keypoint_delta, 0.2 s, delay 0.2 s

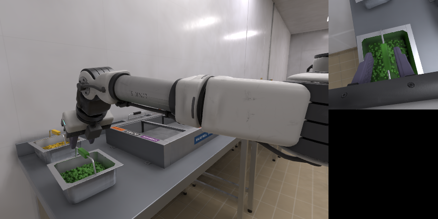R -242 170 462, -47 75 47, 70 0 71, 40. Base. Camera 312, 0 17 98, 100 2 0

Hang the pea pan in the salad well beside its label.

R496526506 B500500500
